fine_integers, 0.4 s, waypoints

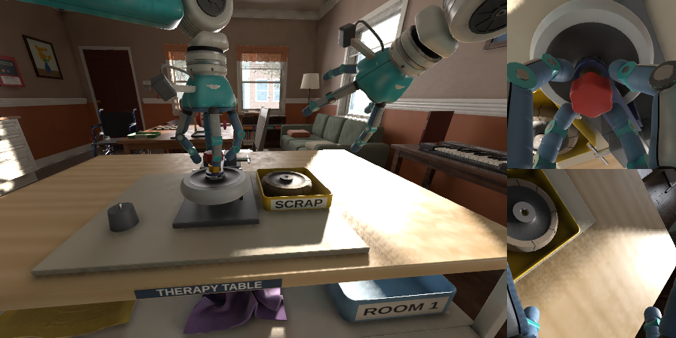R 548 -235 209, 76 23 -60, 29 -96 0, 126, tips 0 -82 118, 82 0 118, 0 82 118, -81 0 118. L 500 18 140, -2 0 -100, -22 98 0, 41, tips 0 27 123, 27 0 123, 0 -27 123, -27 0 123. Camera 169 -12 235, 93 -12 -35, -13 -99 0
54754,-23513,20937,-26693,-3893,-13313,12610,0,-8179,11774,8197,0,11761,0,8185,11758,-8149,0,11801,50013,1775,13986,3378,-31046,2,4115,0,2730,12319,2695,0,12291,0,-2725,12299,-2707,0,12297

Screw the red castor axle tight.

54745,-23520,20940,-26692,-3892,-13313,12610,0,-8210,11757,8199,0,11772,0,8185,11715,-8110,0,11804,50008,1786,13951,1946,-31167,-15,3130,0,2280,12319,2295,0,12291,0,-2275,12299,-2307,0,12297
